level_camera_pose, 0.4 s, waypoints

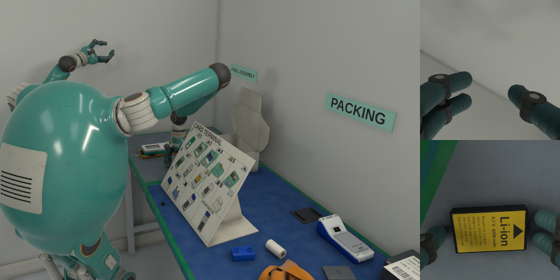R -120 640 1340, -1 100 0, -83 -1 55, 81, tips 0 -50 145, 12 49 146, -12 48 147. L -496 168 1665, 54 -23 81, -59 -79 17, 33, tips 0 26 146, 12 -24 147, -12 -25 147. Base. Camera 659, 1 35 94, 100 -4 0
R470660585499600500417499555081t500500500i500500500m500500500 L376542666554477581441421517033t500500500i500500500m500500500 B500500500

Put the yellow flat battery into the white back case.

R470660585498600501417498555067t500505500i500491500m500491500
